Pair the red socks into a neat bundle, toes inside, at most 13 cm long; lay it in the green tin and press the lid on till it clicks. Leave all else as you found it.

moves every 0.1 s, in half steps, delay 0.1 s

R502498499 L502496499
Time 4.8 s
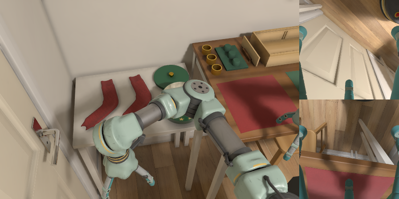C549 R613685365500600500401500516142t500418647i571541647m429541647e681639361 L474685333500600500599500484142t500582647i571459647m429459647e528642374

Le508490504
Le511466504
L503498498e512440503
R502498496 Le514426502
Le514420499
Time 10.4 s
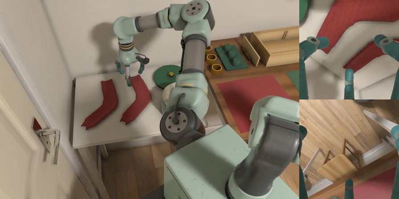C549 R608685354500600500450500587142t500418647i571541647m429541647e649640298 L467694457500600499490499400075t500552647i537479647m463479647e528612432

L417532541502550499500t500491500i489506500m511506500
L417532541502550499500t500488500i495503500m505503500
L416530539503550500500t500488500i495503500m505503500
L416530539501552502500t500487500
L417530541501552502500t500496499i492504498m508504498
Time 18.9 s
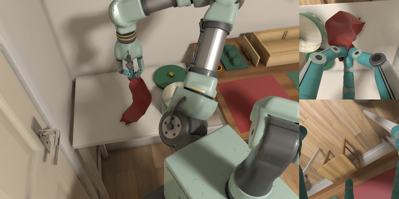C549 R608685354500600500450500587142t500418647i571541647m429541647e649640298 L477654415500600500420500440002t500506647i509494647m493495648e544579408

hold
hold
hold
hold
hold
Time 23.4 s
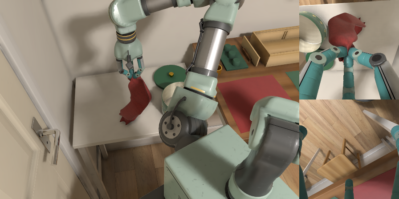C549 R608685354500600500450500587142t500418647i571541647m429541647e649640298 L477654415500600500420500440002t500506647i509494647m493494648e544579408

hold
hold
hold
hold
hold
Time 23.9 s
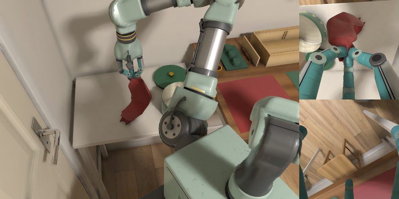C549 R608685354500600500450500587142t500418647i571541647m429541647e649640298 L477654415500600500420500440002t500506647i509494647m493494648e544579408

hold
hold
hold
hold
L499510496
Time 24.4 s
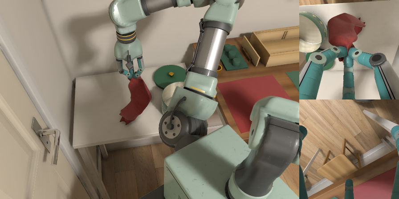C549 R608685354500600500450500587142t500418647i571541647m429541647e649640298 L477654415500600500420500440002t500506647i509494647m493494648e544579408

L500524497
L499544506e502524522
L499556518
L498564540
L495564558
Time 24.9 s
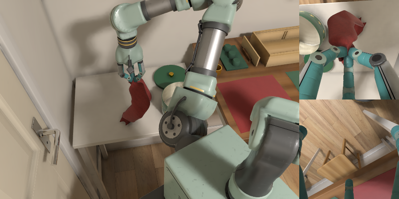C549 R608685354500600500450500587142t500418647i571541647m429541647e649640298 L477662418500600500420500440002t500506647i509494647m493494648e543583412

L495564573
L492566580
L493566585
L493568585
L495570586
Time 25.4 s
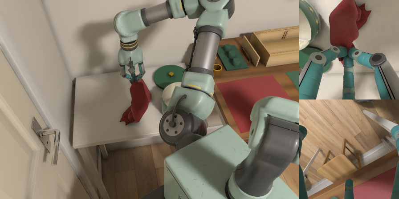C549 R608685354500600500450500587142t500418647i571541647m429541647e649640298 L476674431500600499420500440002t500506647i509494647m493494648e542593420

L492570586e486568540
L492572586502496499500e482570538
L492572586503494500500e480572536
L492574586503490500500
L492574583501488502500
